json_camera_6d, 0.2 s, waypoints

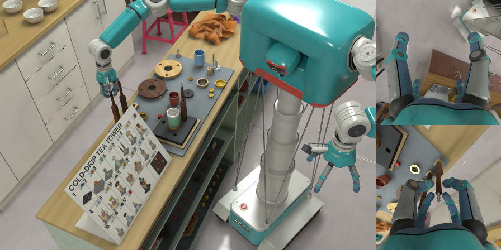R -321 -137 1638, 5 68 73, -86 -34 38, 26, tips 0 -19 123, 20 0 123, 0 20 123, -20 0 123. L 399 133 1086, 5 68 73, -69 -51 52, 126, tips 0 73 123, 73 0 123, 0 -73 123, -73 0 123. Base. Camera 2118, -5 -68 -73
{"right": {"position": [-0.321, -0.137, 1.638], "rotation": [-0.507, 0.647, -0.570, -0.861, -0.342, 0.378], "gripper": 0.026, "thumb": [0.000, -0.019, 0.123], "index": [0.020, 0.000, 0.123], "middle": [0.000, 0.020, 0.123], "ring": [-0.020, 0.000, 0.123]}, "left": {"position": [0.399, 0.133, 1.086], "rotation": [-0.725, 0.530, -0.440, -0.687, -0.509, 0.518], "gripper": 0.126, "thumb": [0.000, 0.073, 0.123], "index": [0.073, 0.000, 0.123], "middle": [0.000, -0.073, 0.123], "ring": [-0.073, 0.000, 0.123]}, "base": [0.000, 0.000, 0.000]}

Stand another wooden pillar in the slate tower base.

{"right": {"position": [-0.322, -0.137, 1.638], "rotation": [-0.507, 0.646, -0.570, -0.860, -0.342, 0.378], "gripper": 0.021, "thumb": [0.000, -0.015, 0.123], "index": [0.016, 0.000, 0.123], "middle": [0.000, 0.016, 0.123], "ring": [-0.016, 0.000, 0.123]}, "left": {"position": [0.399, 0.133, 1.086], "rotation": [-0.725, 0.530, -0.440, -0.687, -0.509, 0.518], "gripper": 0.126, "thumb": [0.000, 0.073, 0.123], "index": [0.073, 0.000, 0.123], "middle": [0.000, -0.073, 0.123], "ring": [-0.073, 0.000, 0.123]}, "base": [0.000, 0.000, 0.000]}
